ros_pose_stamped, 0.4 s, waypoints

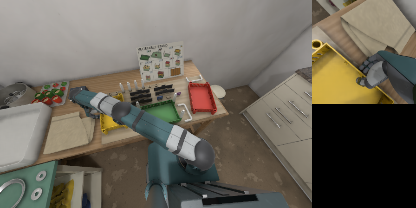R 398 555 42, 14 -59 -80, -19 77 -60, 24, tips 15 27 124, 24 66 125, 6 66 125. Base. Head -4 58. Camera 9 169 766, 53 -3 -84, -6 -100 0
pose: {position: {x: 0.3979, y: 0.5548, z: 0.0418}, orientation: {x: -0.114, y: 0.941, z: -0.317, w: 0.037}}
gripper: {position: 0.0243}
thumb: {thumb_x: 0.0146, thumb_y: 0.0270, thumb_z: 0.1239}
index: {index_x: 0.0240, index_y: 0.0663, index_z: 0.1254}
middle: {middle_x: 0.0059, middle_y: 0.0663, middle_z: 0.1253}
base: {forward: 0.0000, left: 0.0000, turn_left: 0.000}
head: {pan: -0.064, tilt: 1.006}

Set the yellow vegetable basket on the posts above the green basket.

pose: {position: {x: 0.3981, y: 0.5550, z: 0.0420}, orientation: {x: -0.114, y: 0.941, z: -0.317, w: 0.037}}
gripper: {position: 0.0130}
thumb: {thumb_x: 0.0148, thumb_y: 0.0305, thumb_z: 0.1250}
index: {index_x: 0.0241, index_y: 0.0578, index_z: 0.1255}
middle: {middle_x: 0.0059, middle_y: 0.0578, middle_z: 0.1254}
base: {forward: 0.0001, left: 0.0000, turn_left: 0.000}
